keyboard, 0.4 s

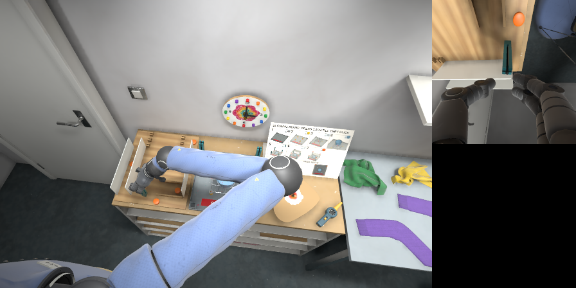R -381 1123 488, -54 83 14, -24 0 -97, 33, tips 0 -29 177, 15 27 178, -15 27 178. Base. Camera 1312, 0 85 53, 100 0 0

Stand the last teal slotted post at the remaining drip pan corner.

> a6 f6 s5
